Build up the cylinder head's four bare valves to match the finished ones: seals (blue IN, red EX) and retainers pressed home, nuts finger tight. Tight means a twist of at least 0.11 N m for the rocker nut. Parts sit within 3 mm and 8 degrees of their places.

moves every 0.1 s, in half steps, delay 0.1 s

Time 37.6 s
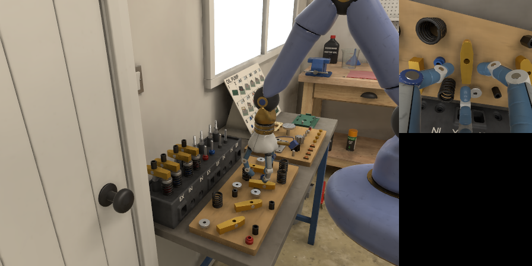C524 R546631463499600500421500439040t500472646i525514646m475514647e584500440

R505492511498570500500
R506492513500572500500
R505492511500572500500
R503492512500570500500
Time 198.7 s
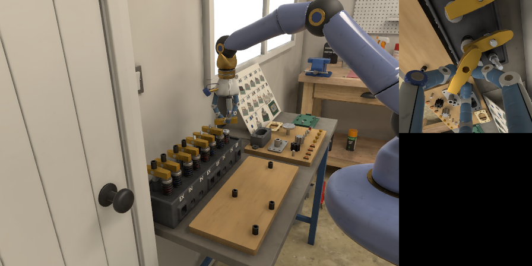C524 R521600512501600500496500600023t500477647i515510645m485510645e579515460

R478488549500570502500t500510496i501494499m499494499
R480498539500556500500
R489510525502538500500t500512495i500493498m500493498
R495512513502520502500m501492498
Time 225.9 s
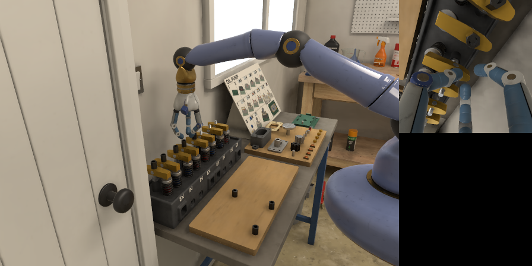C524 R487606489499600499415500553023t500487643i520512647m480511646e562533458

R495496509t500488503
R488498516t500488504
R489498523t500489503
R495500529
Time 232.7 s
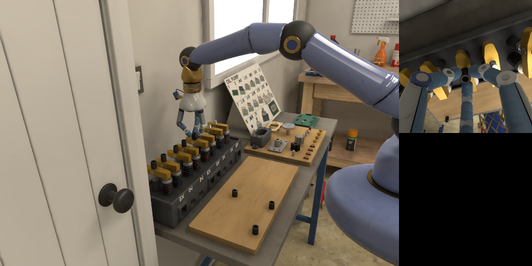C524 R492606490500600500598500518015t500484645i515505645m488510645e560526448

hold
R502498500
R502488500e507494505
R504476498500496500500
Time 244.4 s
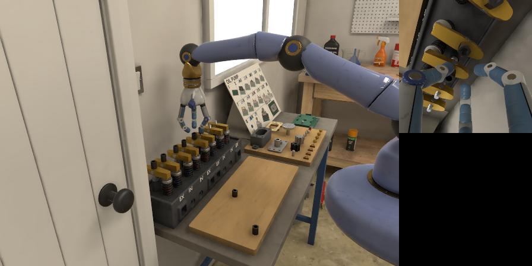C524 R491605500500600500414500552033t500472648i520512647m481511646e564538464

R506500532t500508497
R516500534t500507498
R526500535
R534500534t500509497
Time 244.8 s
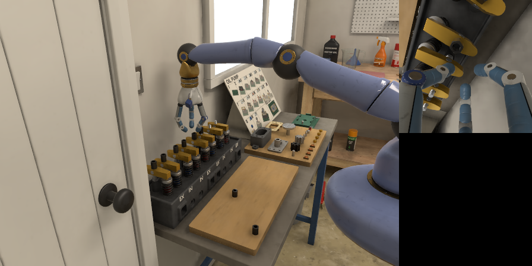C524 R490605501499600499415500552032t500474647i520512647m481511646e563541464

R538500530
R537500524
R532498516
R523498511t500498501
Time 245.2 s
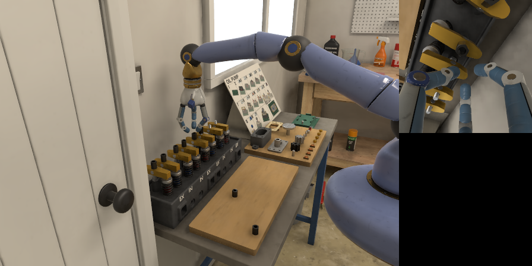C524 R492605500499600498415500553026t500483644i520512647m481511646e566536465

R513496507t500494502
R503496506t500491503
R495496509t500489504
R491498513t500489504
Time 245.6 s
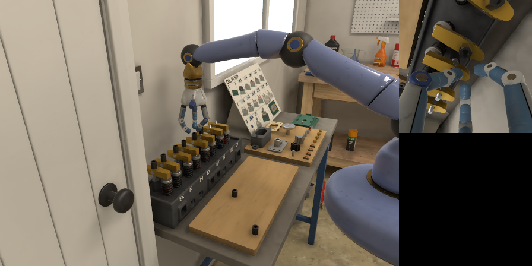C524 R492605499499600500415500553024t500485644i520512647m481511646e566535465

R494498521t500490503
R499500526t500492502
R510502533
R518502536t500497501
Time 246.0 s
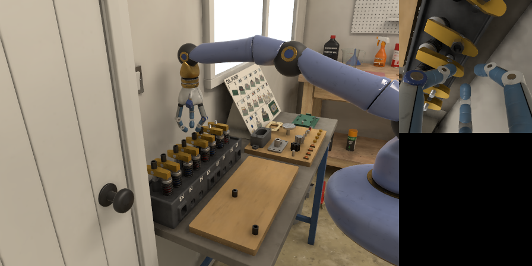C524 R490605501500600500415500552031t500475647i520512647m481511646e562541464

R531502537t500499501
R538502534t500498501
R533504510
R516500484t500493502
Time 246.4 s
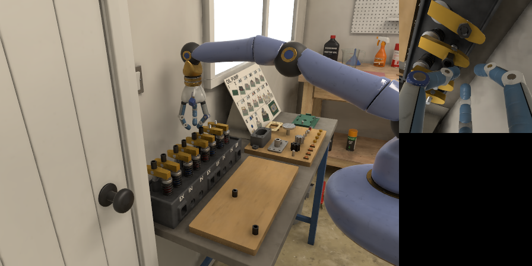C524 R495605507500600500415500553030t500476647i520512647m481511646e566538467

R507498475t500501499
R501500476t500503499
R489500477t500504499
R480500480t500504499
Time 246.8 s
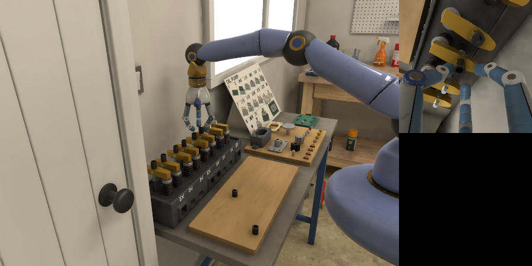C524 R496605503500600500414500552032t500474647i520512647m481511646e568534466

R475500491t500506498
R474500503t500508497
R482500516t500509497
R491500525t500509497
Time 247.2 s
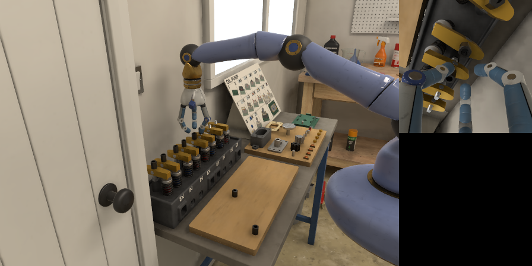C524 R491605500500600500414500552033t500473648i520512647m481511646e564537464

R506500532t500507498
R516502530
R521502522t500498501
R523502511t500495502
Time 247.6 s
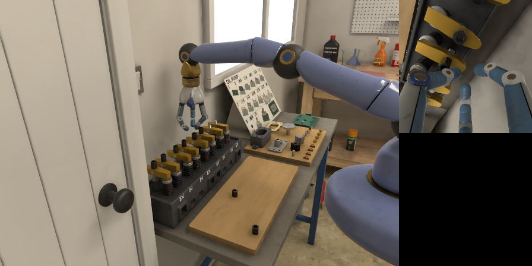C524 R491605505500600500414500552025t500485644i520512647m481511646e562542465

R520500498t500494502
R517498488t500494502
R507498477t500494502
R499498472t500495502
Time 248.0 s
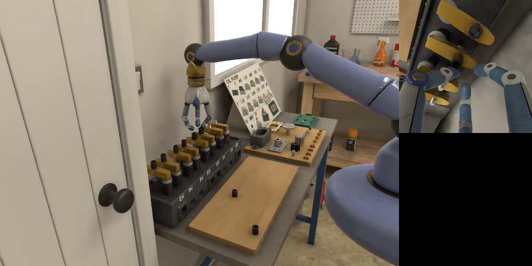C524 R496606505500600500414500552027t500480645i520512647m481511646e567536467

R487500471t500497501
R477500477
R475500491
R476500503t500505499
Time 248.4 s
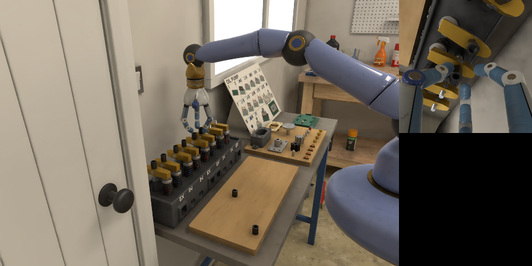C524 R493605500500600500414500551033t500471648i520512647m481511646e566535464

R482500516t500506498
R491500525t500508498
R504500532t500509497
R516500534t500508497
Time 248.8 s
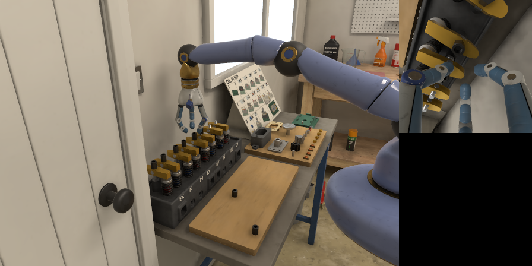C524 R490605501500600499414500552032t500473648i520512647m481511646e562542464

R527500537t500509497
R535500540t500509497
R538500536t500509497
R541500527e534466518
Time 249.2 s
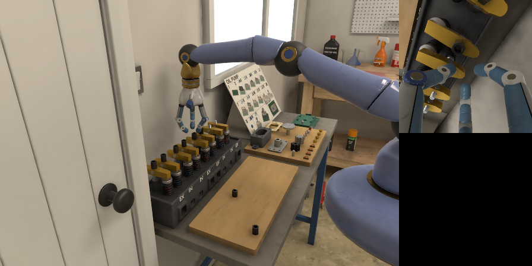C524 R490606501499600498415500553030t500477647i520512647m481511646e564540465

R544500511e538454514
R544500499t500498500
R539498503t500491503
Rt500486506
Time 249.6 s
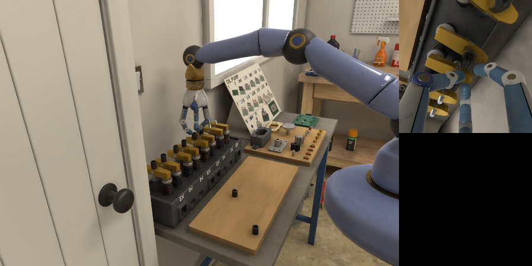C524 R496606498500600499415500553023t500487642i520512647m481511646e571530466

R507498509t500492503
Rt500496501
R496498498
R480498500500498500500
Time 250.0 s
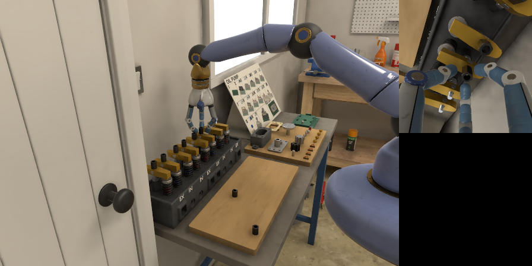C524 R499606500500600500415500552030t500477647i520512647m481511646e572529467

R462498500
R462498502
R473498507t500504499
R482500516
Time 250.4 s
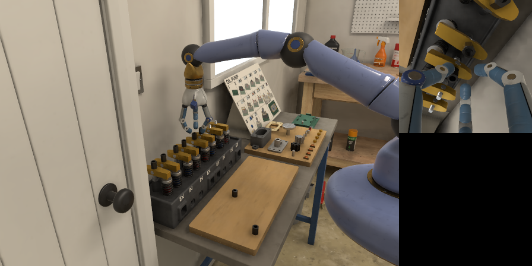C524 R492605500500600500414500551034t500471648i520512647m481511646e564538464

R493500525t500508498
R506500532t500509498
R516500534
R526500535t500508498
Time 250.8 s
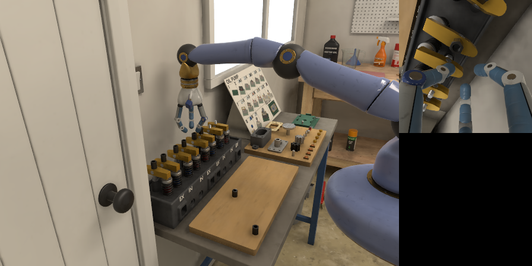C524 R489605501500600499414500551030t500476647i520512647m481511646e562543464

R531500525
R522498497t500497501
R514498484t500495501
R508500479
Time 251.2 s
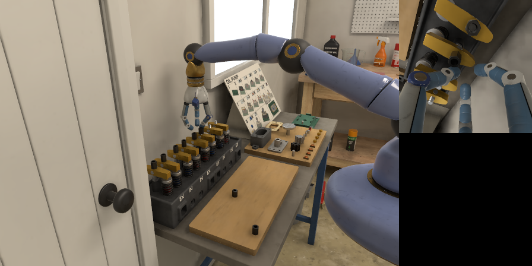C524 R495605506500600500414500551026t500482645i520512647m481511646e566538467

R499500474t500494502
R489500471t500495502
R477500473t500496501
R470500485t500502499
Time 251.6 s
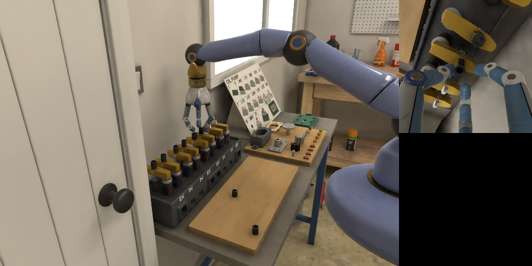C524 R496606502500600500414500551032t500473648i520512647m481511646e568534466

R474500501
R484500514t500507498
R493500523t500508498
R502500532t500510497
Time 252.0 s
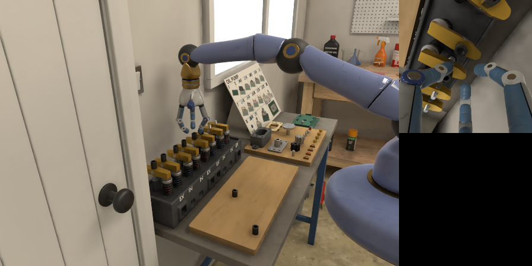C524 R490605500500600500414500551034t500470648i520512647m481511646e563540464

R514500535
R526500535t500509497
R532500534t500510497
R536500530t500509497
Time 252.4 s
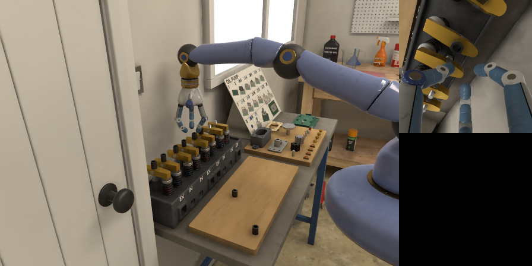C524 R490606501499600498415500552032t500474647i520512647m481511646e563541464

R537500524
R532500516
R523498511t500499500
R511496509t500495502
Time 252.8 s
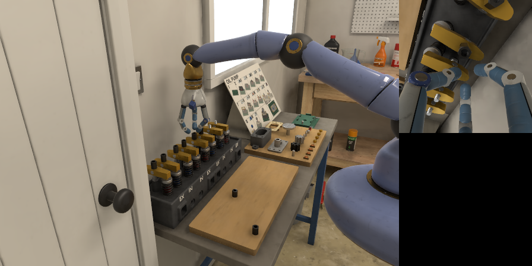C524 R492606499499600498415500553024t500486644i520512647m481511646e567535466

R503496506t500492503
R495498509t500490503
R490498515t500490503
R491498523t500491503
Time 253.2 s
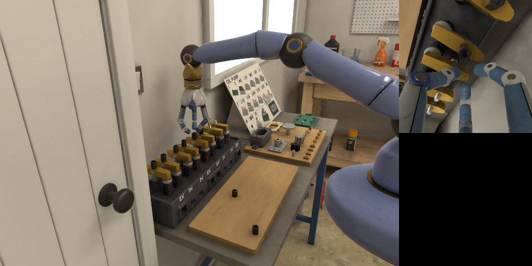C524 R492606499499600500415500552026t500483645i520512647m481511646e566536465

R497500529t500493502
R508502533
R518502536
R530502531
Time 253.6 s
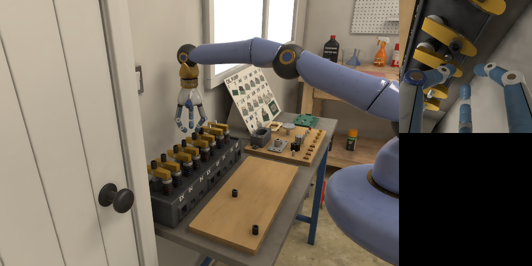C524 R489606502499600500414500552029t500477646i520512647m481511646e562543464

R530502515
R522502495t500492503
R514500486
R508498479t500502500
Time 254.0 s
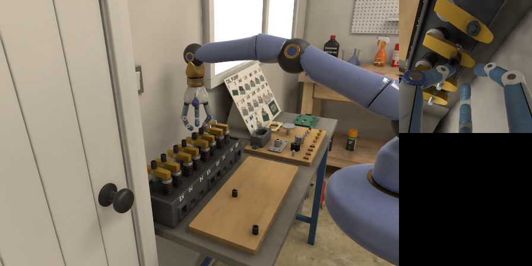C524 R495606506500600500414500551032t500473647i520512647m481511646e566538467

R499498476t500504499
R489498475t500505498
R479500478t500506498
R475500491t500507498
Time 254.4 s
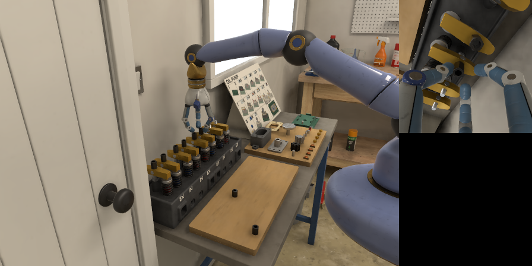C524 R495606501500600500414500551033t500472648i520512647m481511646e568534466

R474500503t500509497
R482500516t500510497
R491500525t500510497
R504500532
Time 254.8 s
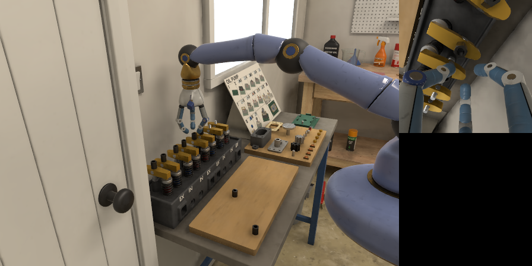C524 R490606501500600500414500551029t500478646i520512647m481511646e562541464

R516500530
R523502523t500498501
R526500513t500496501
R522498499t500495502
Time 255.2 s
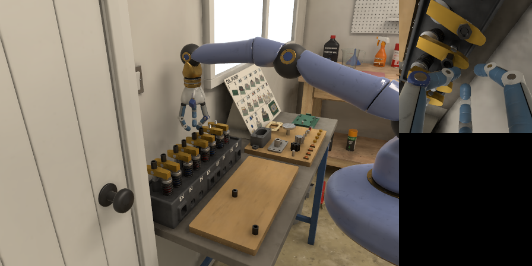C524 R493606506500600500414500551026t500483645i520512647m481511646e563542466

R519498488t500495501e527464509
R517500470t500497501e529460505
R517500460
R510500469
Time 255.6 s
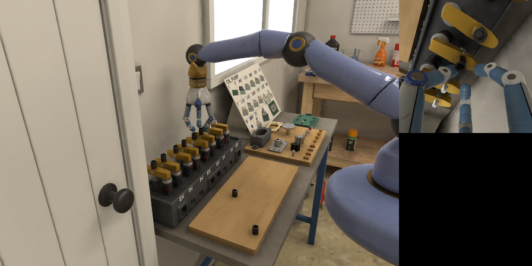C524 R497606502500600500414500551030t500477646i520512647m481511646e571531467

hold
R500500500
hold
hold
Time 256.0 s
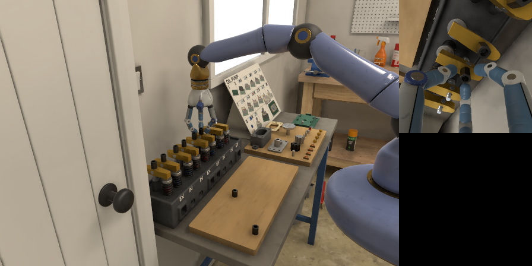C524 R498606500500600500414500551030t500477646i520512647m481511646e572530467

hold
R500500500500466500500t500505500i495497500m504498500
R500500500500430500500t500511500i490495500m509495500
R500500500500418498500t500508497i489494495m510494496
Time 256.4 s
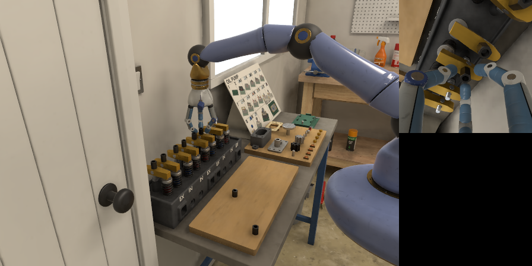C524 R498606500500600500410500543028t500478646i520511647m481511646e572530467

R500500502502422498500t500501500i498499500m501499500
R500500500502452500500t500499500i500499500m499500500
R502498500500482500500t500513495i484490492m514492493
Rt500525486i470482477m529483478
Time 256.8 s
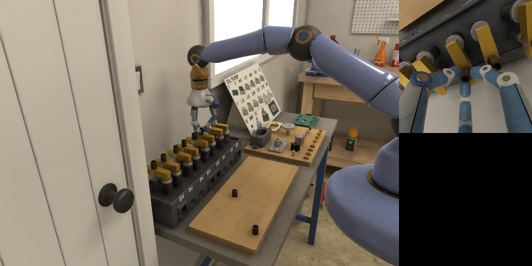C524 R498606500500600501400500493016t500483646i514508646m486508646e572531468

R500500500500506500500t500527483i467481472m532482474
R500498500500540502500t500522486i472484477m527485479
R500498500500576502500t500521487i472484478m526485480
R500498500500592500500t500523486i470483476m527484478
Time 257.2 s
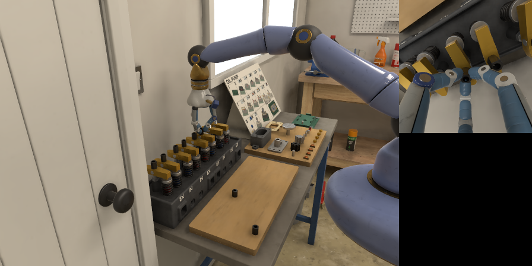C524 R498606500500600500400500503009t500488645i512507646m490506645e572530468

R500498500498596500500t500526483i467481471m531482473e495496493
R500498500498598502500t500528480i464480467m534481469
R500498500500598502500t500530478i463479464m535480466
R500498500500596500500m534480467
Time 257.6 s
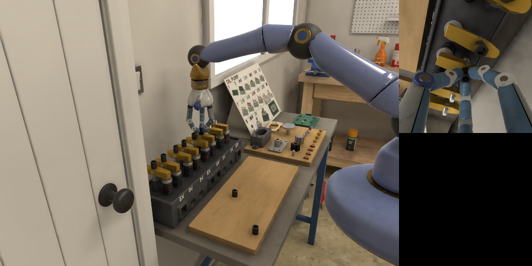C524 R498606500500600500432500573009t500488645i512506645m490506644e571529465

R498498500500596500500t500529479
R498496502500596500500
R498496500500590502500i461482464
R498498500500560502500i460484464m531477468
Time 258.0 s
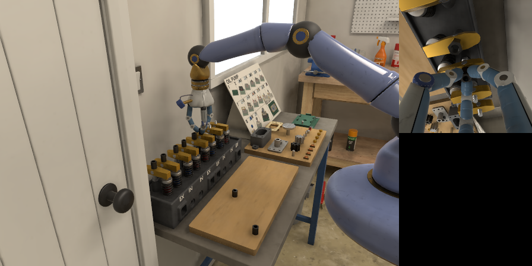C524 R499606500501600500487500599009t500488645i514503645m492508644e569528463

R496496502500528502500
R496496502500512500500i458487464m528475469
R494496503502508500500
R494496503502508500500t501529479i457488464m527474469
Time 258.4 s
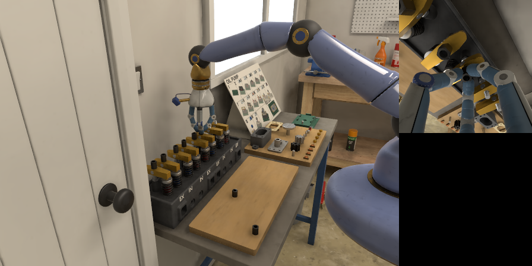C524 R499606499500600500516500599009t500488645i515502645m494509644e569527462

R496496502500508502500
R496496502500510502500
R496496502500510500500t501529479i457489464m527473469
R494496503500508500500
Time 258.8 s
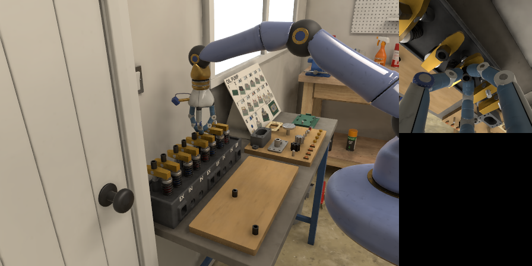C524 R499606499500600500523500597009t500488645i515502645m494509644e569527461

R494496503500508500500t501529479i456490464m526472469
R496496502502508502500t501529479m526471469
R496496502502508502500t501529479i456490463e502500504
R496496502500510500500t502529479
